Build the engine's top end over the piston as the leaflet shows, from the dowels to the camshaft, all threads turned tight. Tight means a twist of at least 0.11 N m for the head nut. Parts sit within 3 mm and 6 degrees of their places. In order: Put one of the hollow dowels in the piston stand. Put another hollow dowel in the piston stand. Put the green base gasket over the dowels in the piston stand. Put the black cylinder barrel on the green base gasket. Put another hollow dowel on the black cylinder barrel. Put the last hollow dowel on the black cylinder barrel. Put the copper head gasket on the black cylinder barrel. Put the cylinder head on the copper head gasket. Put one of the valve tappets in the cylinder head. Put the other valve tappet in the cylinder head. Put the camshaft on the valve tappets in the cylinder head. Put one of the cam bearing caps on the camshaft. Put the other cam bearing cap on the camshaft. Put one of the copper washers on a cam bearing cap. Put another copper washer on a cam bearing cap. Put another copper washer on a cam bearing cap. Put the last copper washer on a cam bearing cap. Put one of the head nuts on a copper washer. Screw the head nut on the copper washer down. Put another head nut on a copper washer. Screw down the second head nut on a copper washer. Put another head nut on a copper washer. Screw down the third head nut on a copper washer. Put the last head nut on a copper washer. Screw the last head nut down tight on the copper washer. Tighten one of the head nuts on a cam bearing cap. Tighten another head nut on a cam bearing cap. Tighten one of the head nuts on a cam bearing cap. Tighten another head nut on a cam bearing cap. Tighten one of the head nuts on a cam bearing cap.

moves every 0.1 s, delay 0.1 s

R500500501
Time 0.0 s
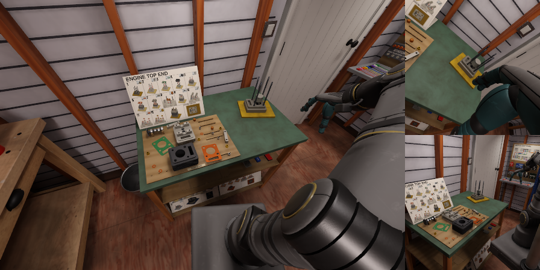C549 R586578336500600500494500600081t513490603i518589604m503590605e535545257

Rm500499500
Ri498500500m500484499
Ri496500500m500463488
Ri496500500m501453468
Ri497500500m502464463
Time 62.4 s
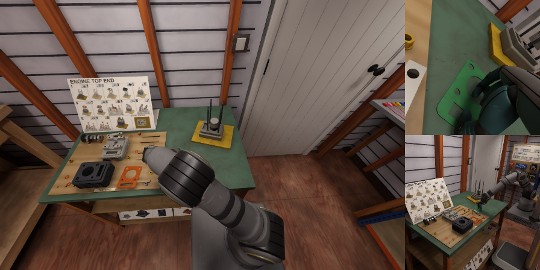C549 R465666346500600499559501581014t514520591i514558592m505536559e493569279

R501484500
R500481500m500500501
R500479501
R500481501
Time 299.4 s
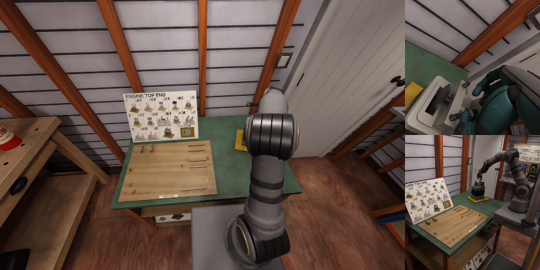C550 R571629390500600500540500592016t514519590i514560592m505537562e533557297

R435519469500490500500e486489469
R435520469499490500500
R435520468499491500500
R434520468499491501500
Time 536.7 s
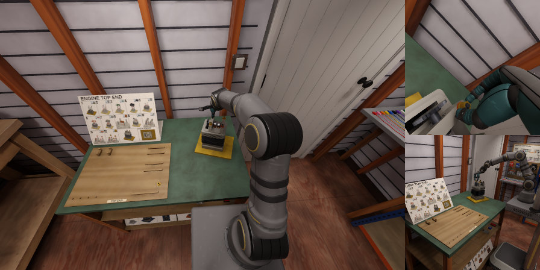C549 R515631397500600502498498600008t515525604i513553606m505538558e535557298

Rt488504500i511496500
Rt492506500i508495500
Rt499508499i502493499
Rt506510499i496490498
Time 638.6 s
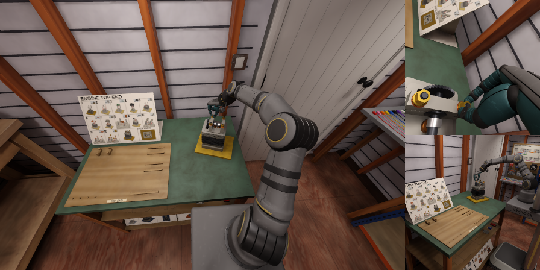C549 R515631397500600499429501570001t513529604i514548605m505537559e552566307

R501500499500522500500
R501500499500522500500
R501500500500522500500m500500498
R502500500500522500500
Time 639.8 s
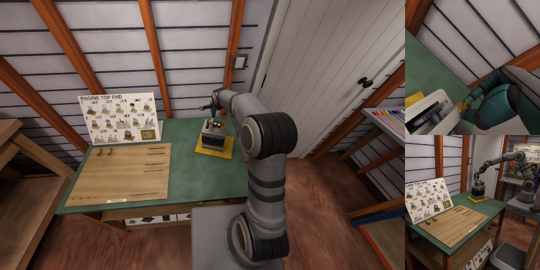C549 R516628395499600500499500600001t509529603i514547605m505538553e535554297

R502499499500508499500
hold
R502499498499501500500
hold
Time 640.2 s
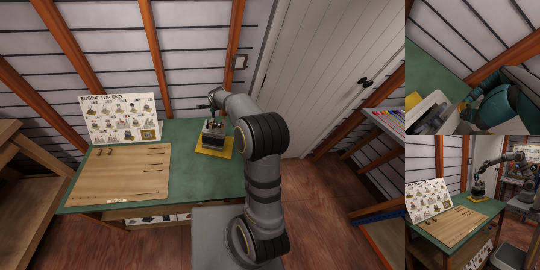C549 R516628395500600500509500600001t509529603i514547605m505538553e532555296

Rt512528486
hold
hold
hold
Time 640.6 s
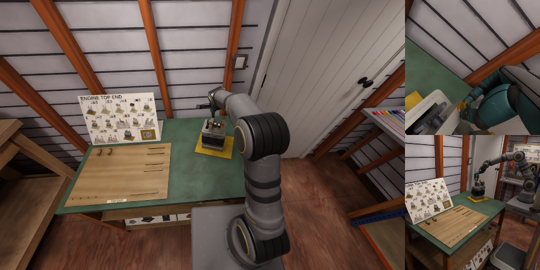C549 R516628395499600500510500600001t511529603i514548605m505538553e532555296

hold
hold
R501499498500506500500
R501499498500513500500
R501499498500518499500
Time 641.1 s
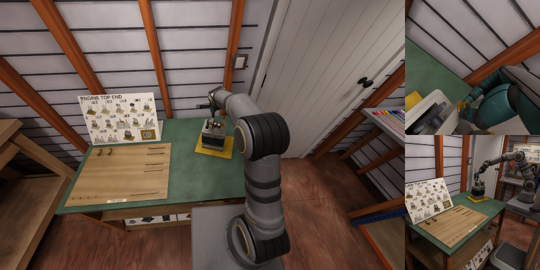C549 R515631397499600500512500599001t511529604i514548605m505538553e529558298

R501499498499520499500
R501499498499520499500t511528486i506472485
R501499498499520500500
R501500498500520500500
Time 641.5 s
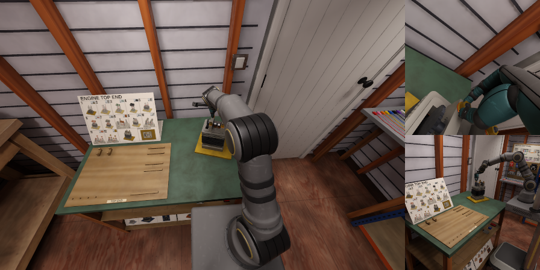C549 R515631397500600500534500594001t512529604i514548605m505538553e524559298

R500500498500520500500e491507506
R500500498500520500500
R500500498499519500500t505527486
R500500499499513500500
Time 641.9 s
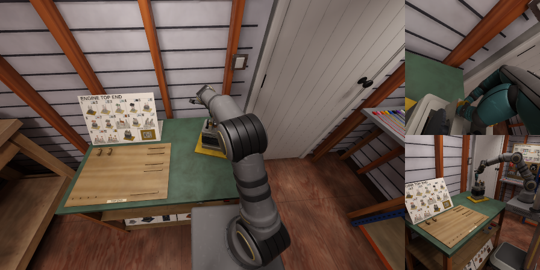C549 R515631397499600500555500583001t517529604i513548606m505538553e521561300

hold
hold
R500500499500501500500
hold
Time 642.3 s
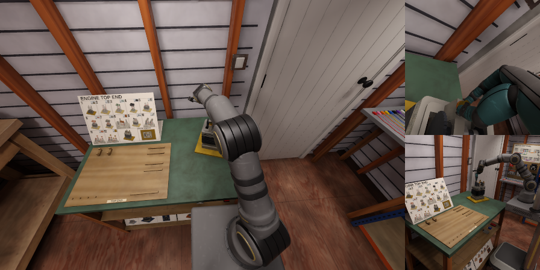C549 R515631397499600500564500577001t517529604i513548606m505538553e519563302

Rt503527487i506471484
hold
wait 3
R500500499499506500500
R500500499499513500500
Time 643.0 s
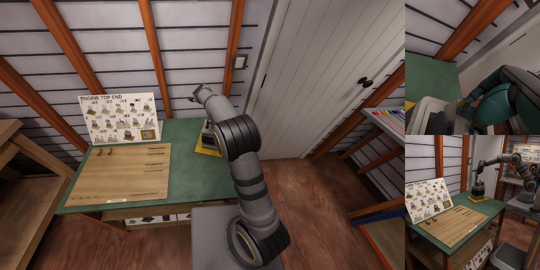C549 R515631397499600500565500576001t516529604i514548606m505538553e519563302

R500500499499518500500
R500500498500520500500
R500500498500521500500
R500500498500521500500
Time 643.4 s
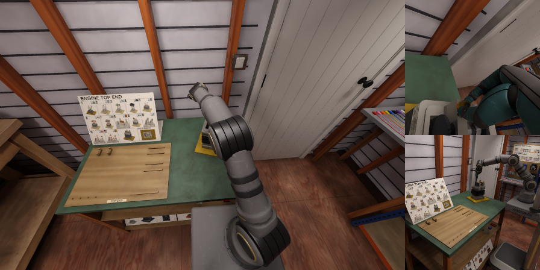C549 R515631397499600500579500561001t514529604i514549606m505538553e516566304

R500500498499521500500
R500500498499520500500
R500500497499520500500
R501500497499519500500
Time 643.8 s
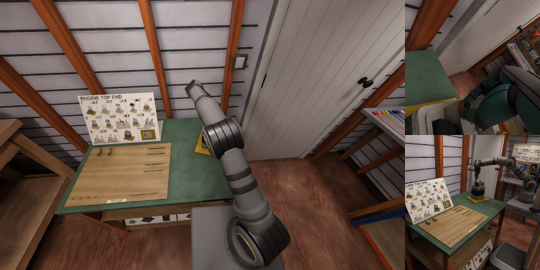C549 R515631397500600500591500540001t511529604i514549606m505538553e513571308

R501500497499514500500
hold
hold
hold
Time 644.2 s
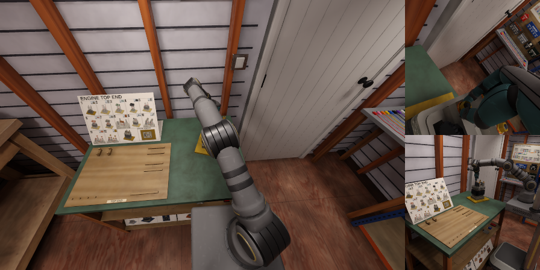C549 R515631397500600500596500527001t510529604i515548606m505538553e512577312

Rt511527486
hold
hold
R501499499500500500500
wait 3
R501499499500500500500
Rt512528486i505471483
hold
hold
Rt509521492i503479490
Rt503506498i500494498
Rt500499500i500501500
Ri500501500
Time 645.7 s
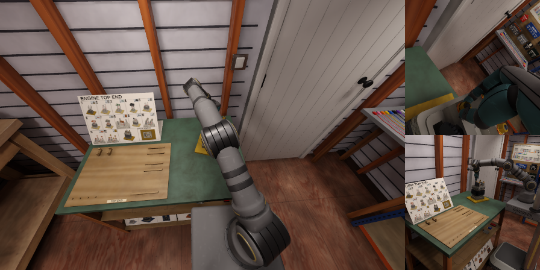C549 R515631397500600501596500527003t511528604i514548606m505538553e512577312

Rt500499500i500501500
Rt501498500i500501500
Rt501494500i500506499m500500502
Rt501492500i499509499m500498503
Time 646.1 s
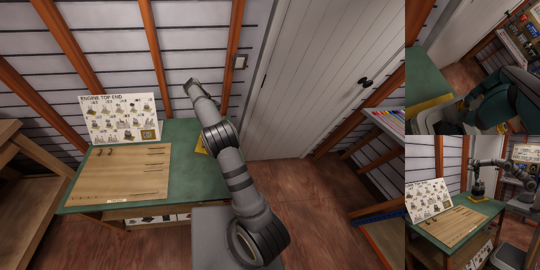C549 R515631397500600501596500527006t510526604i514552606m505538553e512577312

Rt502495500m500500505
Ri499504500m500500505
Ri499500500m500500505
Rm500499504
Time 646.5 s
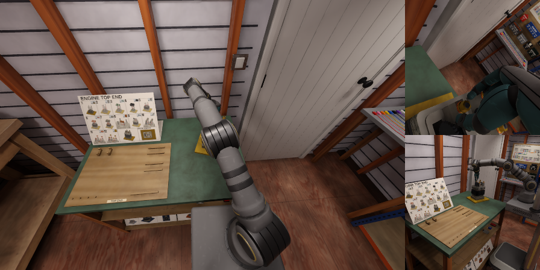C549 R515631397500600501596500527016t512520604i513560605m505537558e512577312

Rm500500502
Rm500500502
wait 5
R501500499499495501500
R501501499499489501500
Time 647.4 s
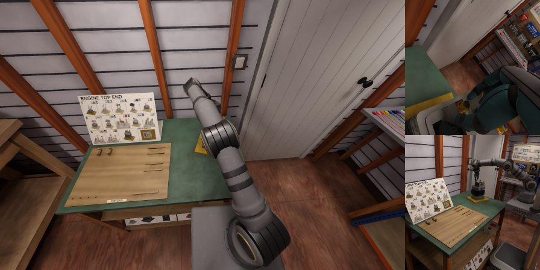C549 R515631397500600501596500527016t513520604i513559605m505536562e512577312

R501501499499481501500
R501500499499474500500
R501500500499467500500
R501499500500462500500
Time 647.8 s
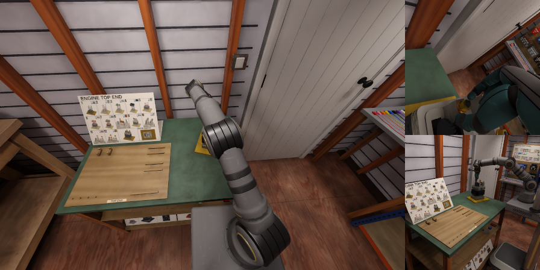C549 R516628395499600499589501545016t513520604i513559605m505536562e516568306

R501499500500460500500
R501499500500460500500
R501500501500460500500
R501500501500460501500
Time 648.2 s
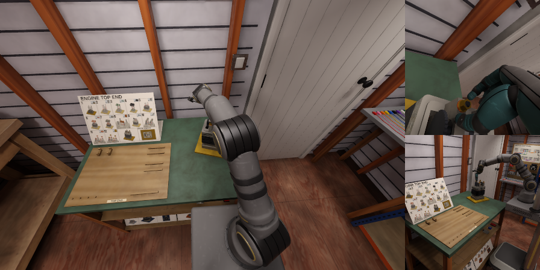C549 R515631397500600499560501580016t513520604i513559605m505536562e520562302

R501499501500459501500
R501499500500460500500
R501499501500464500500
R501500501500469500500
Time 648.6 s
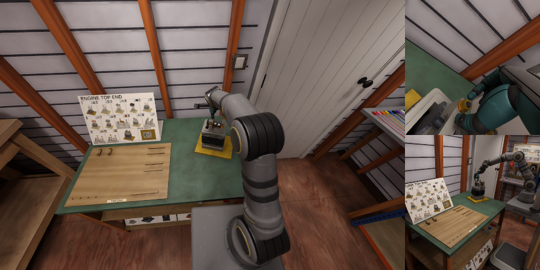C549 R515631397501600499515501599016t513520604i513559605m505536562e529558299

R501500501500476501500
R501499500500483500500
R500499500500490500500
hold
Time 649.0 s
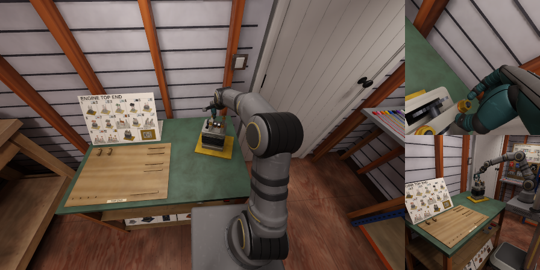C549 R515631397501600499483501599016t513520604i513559605m505536562e537558300

R500500500
hold
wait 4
Rt500504500i500495500
hold
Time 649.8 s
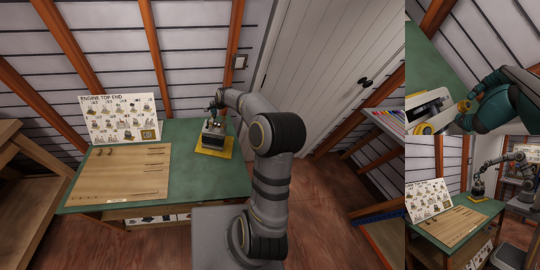C549 R515631397501600499479501598016t513520604i513559605m505536562e538558300

Ri500495500
Rt500503500i500495500
Rt500503500i501495500
Ri501495500
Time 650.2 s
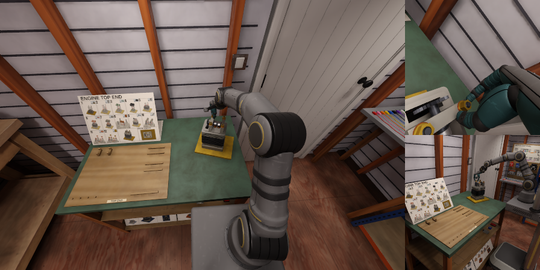C549 R515631397501600499479501598009t513524604i513553605m505536562e538558300

Rt500503501i500499500
Rt500503500
Rt500504500
Rt500505500
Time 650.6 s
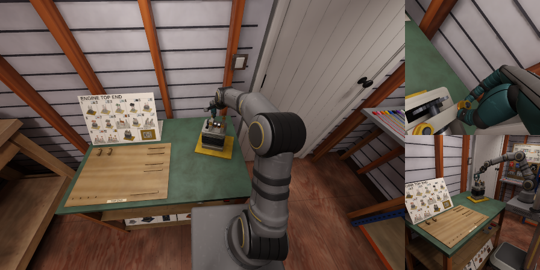C549 R515631397501600499479501598004t513527605i513552606m505537562e538558300

Rt500501500i500498500
Rt501510497i502487496m500500499
Rt502521491i504476490m500500497
Rt503529485i506470483
R501500500500503501500m500500497
R500500500501510501500t503529485i505470483m500500497
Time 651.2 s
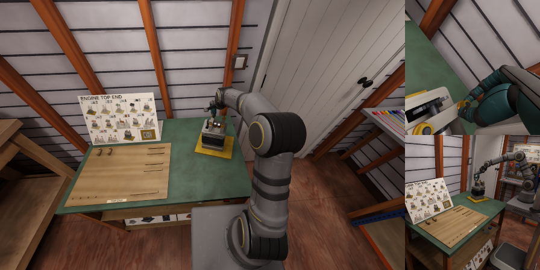C549 R515631397501600499479501598000t513530604i514549606m505537560e538558300

R501500500501516501500
R500499500501520501500t504529485i505471484m500500497
R501499500500521500500
R501499500500521500500
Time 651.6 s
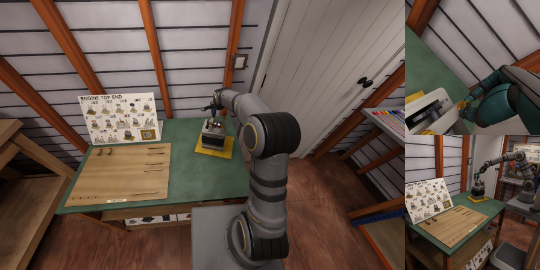C549 R515631397500600500494500600000t511530604i514549605m505537557e534558299

R501500500500521500500t507529485m500500498
R502499500500521500500
R502499499500521500500
R502499499500521500500t511529485m500501498
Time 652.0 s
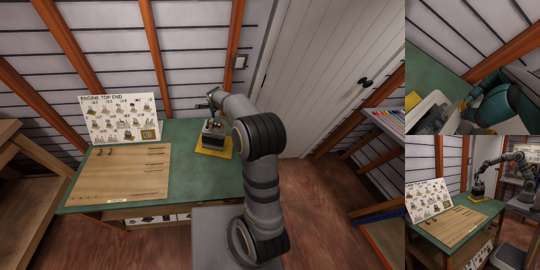C549 R516628395499600500519500598000t508530604i515548605m505537555e530555296

R502499499500522500500
R502499499500522500500
R502499499500518499500
Rt515529485i504473485
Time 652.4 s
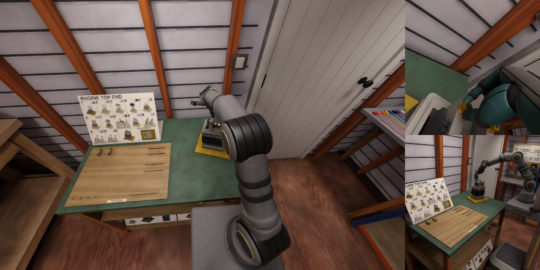C549 R516628395499600500543500590000t506531603i515547605m505538553e524557297

hold
R503499498t517529485i504474485
hold
Rt518529484
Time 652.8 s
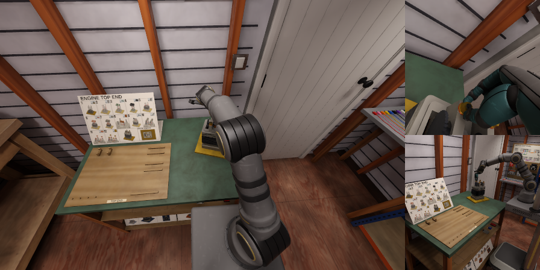C549 R516628395500600501551499586000t505531603i515547605m505538553e522558297

hold
hold
Rt519530484
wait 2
R501499499500500500500
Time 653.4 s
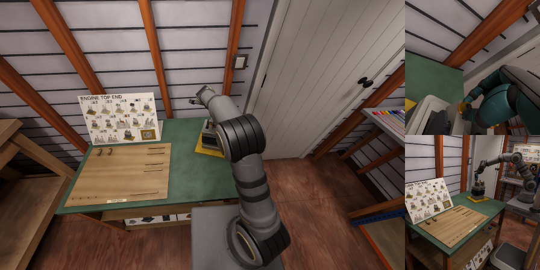C549 R516628395500600501551499586000t507530603i515547605m505538553e522558297

Rt520531483i505474486
hold
hold
R501499500500500500500t519531483i505475486
hold
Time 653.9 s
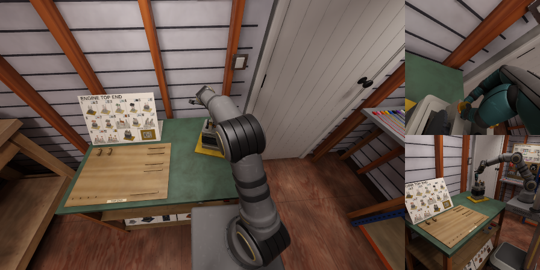C549 R515631397501600501552499586001t510530604i513548605m505538553e520561300

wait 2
Rt511523490i503481492
Rt504507498i500494498
Rt500499500i500501500
Rt501499500i500501500
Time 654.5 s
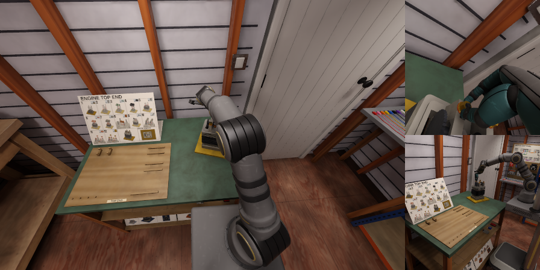C549 R515631398501600501551499586002t509529604i514549606m505538553e520561300

Rt501499500i500502500
Rt502498500i500502500
Rt502494500i499506500m500500502
Rt503491500i499509500m500499504
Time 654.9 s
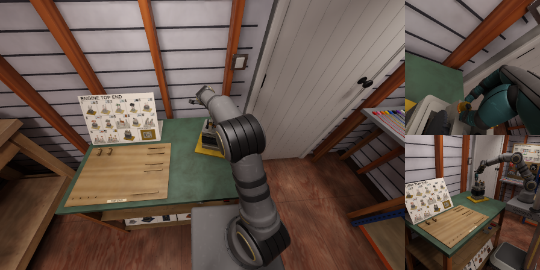C549 R515631398501600501552499586007t509526604i514552606m505538553e520561300

Rt502494500i499506500m500497505
Rt502498500m500500505
Rm500500505
Rm500501503
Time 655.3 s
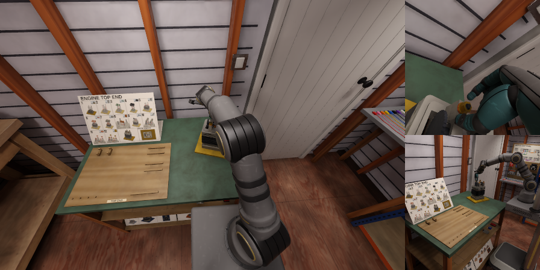C549 R515631398501600501552499586016t512519604i513559606m505536558e520561300

hold
Rm500500502
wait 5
R501489499499501501500
R502479498497499502500
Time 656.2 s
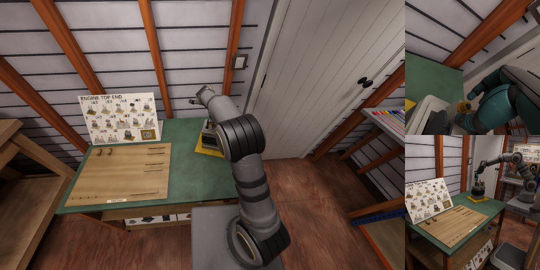C549 R515631398501600501552499586015t512520604i513559606m506536562e520561300

R502474497492490504500
R501478496485480506500
R500481496478472508500
R499481495475468508500
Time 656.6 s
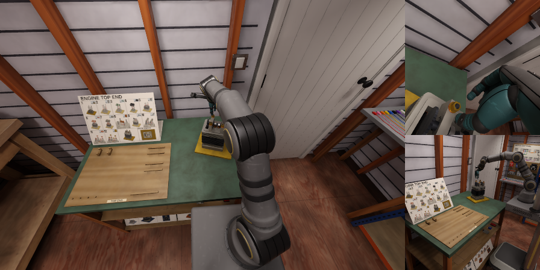C549 R516620394497599489539511592015t512520604i513559606m506536562e526557298

R497485493478463505500
R496490491484459502500
R496497489493456501500
R496502488501455501500
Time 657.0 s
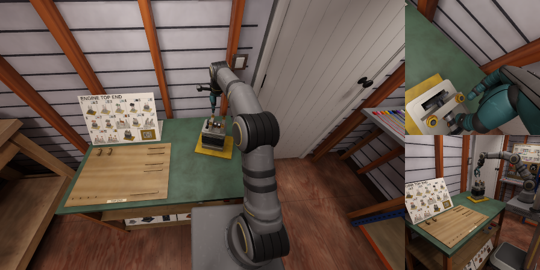C549 R514618393502594465496535593015t512520604i513559606m506536562e531564307

R497506486507455503500
R497507486510455505500
R498508486512456508500
R498509486512457511500
